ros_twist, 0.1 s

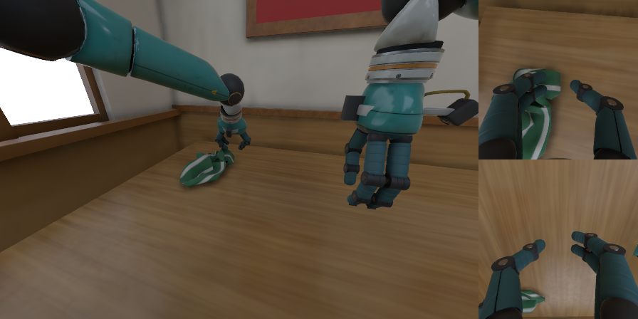R 454 -82 934, 0 0 -100, -100 -4 0, 40, tips 0 -29 146, 12 28 147, -12 28 147. L 721 222 876, 56 17 -81, 14 -98 -11, 36, tips 0 27 146, 12 -26 147, -12 -26 147. Base. Head 18 25. Camera 196 28 1079, 86 28 -42, 31 -95 0

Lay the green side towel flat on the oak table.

right_twist: {linear: {x: 0.000, y: 0.000, z: 0.000}, angular: {x: 0.00, y: 0.00, z: 0.00}}
right_gripper: {position: 0.040}
right_thumb: {thumb_x: 0.000, thumb_y: 0.000, thumb_z: 0.000}
right_index: {index_x: 0.000, index_y: 0.000, index_z: 0.000}
right_middle: {middle_x: 0.000, middle_y: 0.000, middle_z: 0.000}
left_twist: {linear: {x: 0.034, y: 0.000, z: -0.067}, angular: {x: 0.21, y: -0.10, z: 0.13}}
left_gripper: {position: 0.036}
left_thumb: {thumb_x: 0.000, thumb_y: 0.000, thumb_z: 0.000}
left_index: {index_x: 0.000, index_y: 0.000, index_z: 0.000}
left_middle: {middle_x: 0.000, middle_y: 0.000, middle_z: 0.000}
cmd_vel: {linear: {x: 0.000, y: 0.000}, angular: {z: 0.00}}
head: {pan: 0.00, tilt: 0.00}
